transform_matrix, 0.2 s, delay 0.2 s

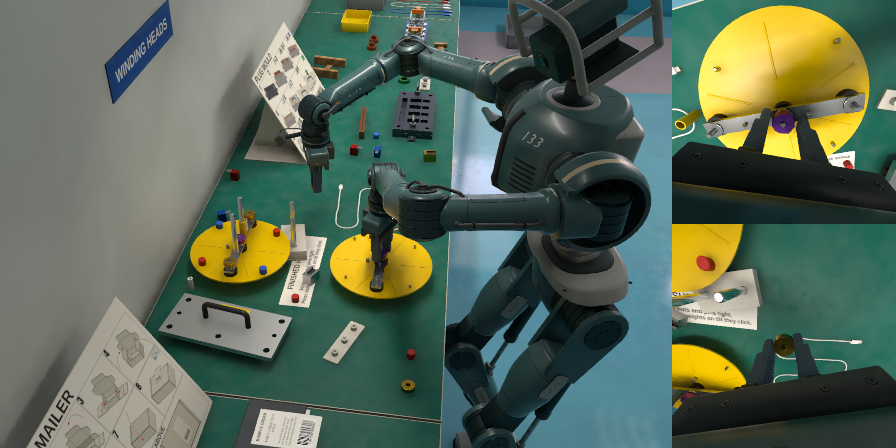R 503 -315 123, 0 1 -100, 8 -100 -1, 25. L 373 -83 79, 0 0 -100, 66 76 0, 35. Base. Camera 627 1189 1135, -9 -79 -60, -99 12 0
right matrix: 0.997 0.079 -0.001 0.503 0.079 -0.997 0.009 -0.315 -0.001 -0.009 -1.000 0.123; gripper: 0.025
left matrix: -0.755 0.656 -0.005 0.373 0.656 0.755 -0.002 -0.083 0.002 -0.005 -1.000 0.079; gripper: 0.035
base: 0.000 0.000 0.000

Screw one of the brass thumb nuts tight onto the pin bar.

right gripper: 0.001
left matrix: -0.971 -0.238 -0.001 0.373 -0.238 0.971 -0.005 -0.084 0.002 -0.005 -1.000 0.079
